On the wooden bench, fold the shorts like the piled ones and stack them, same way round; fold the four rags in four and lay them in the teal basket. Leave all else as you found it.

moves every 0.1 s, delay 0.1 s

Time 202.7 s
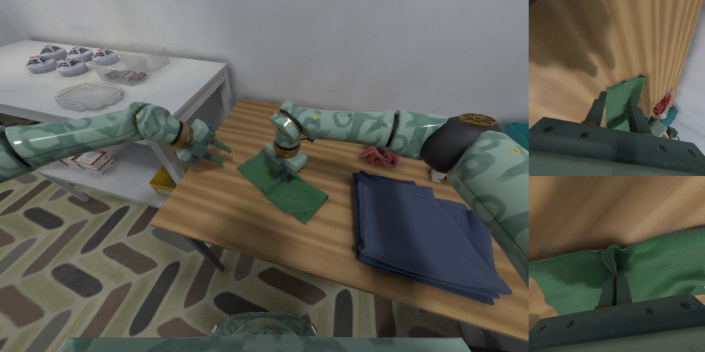C552 R512615337499600500570500428003e576548303 L467600349560576526566435539035e385546284 E500552

R500494499
R500487500
R500483500
R501481500
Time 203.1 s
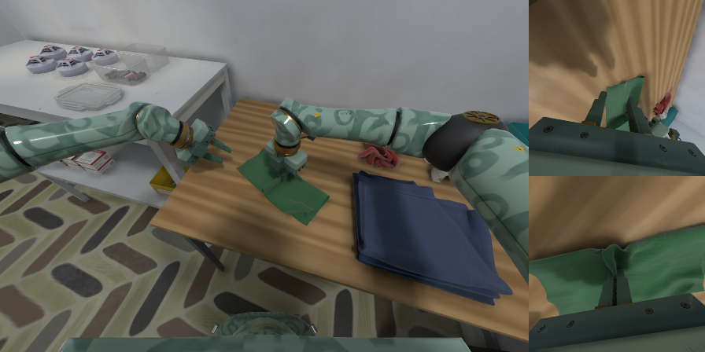C552 R512612336499600500570500428003e576546303 L467600349560576526566435539035e384546284 E500552

R501480500
R500477500501501500500
R500476499502501501500
R500475499503502503500
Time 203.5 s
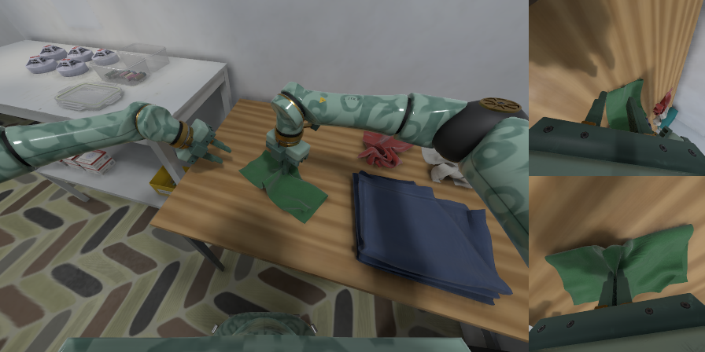C552 R512603337499600500569501428003e577541303 L467600349560576526566435539035e384546284 E500552

R500474500503502504500
R500473500503502503500
R500472500503502503500
R500470499503502503500
